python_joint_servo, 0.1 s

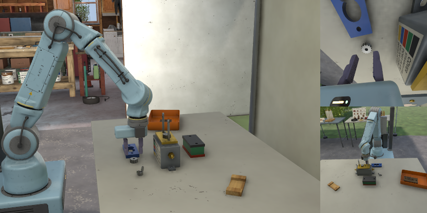R joints -5 19 -23 122 0 48 51, 448 -96 842, 0 1 -100, 100 0 0, 37. Torso joints 371. Camera 284 -1227 1292, 20 95 -25, 98 -21 -2
arm.servo_j([-0.089, 0.337, -0.407, 2.127, -0.004, 0.835, 0.896])
arm.gripper.move(0.037)
torso.move(0.371)

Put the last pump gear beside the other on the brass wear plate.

arm.servo_j([-0.083, 0.352, -0.401, 2.135, 0.015, 0.809, 0.892])
